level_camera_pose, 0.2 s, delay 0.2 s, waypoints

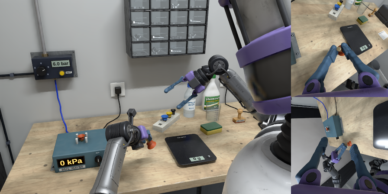R 109 341 872, -75 65 8, 60 73 -32, 65. L -7 471 782, 36 54 76, 88 -47 -9, 11. Camera 608, -1 36 93, 100 2 0
R527585468425565508560573468065 L498618445536554576588453491011

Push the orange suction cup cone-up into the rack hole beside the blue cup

R526583465421561507556576466065 L497614446543543579580440489007
